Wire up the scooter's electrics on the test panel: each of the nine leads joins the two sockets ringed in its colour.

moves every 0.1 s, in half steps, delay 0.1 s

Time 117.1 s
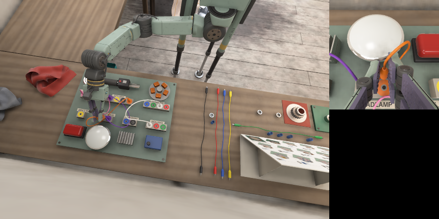C570 R433674301490572431401500514011e477660420

hold
R503500518496500501494
R504502531493500500494
R501504526494500499494
R501506509
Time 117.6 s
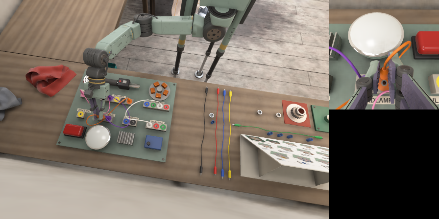C570 R434675305490570429401500514011e478662424

R500512500
R500516500
R500518500
R500518500
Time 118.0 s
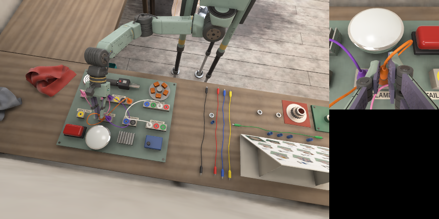C570 R434677306490569429401500514011e478664426

hold
hold
hold
R502516499501500502500
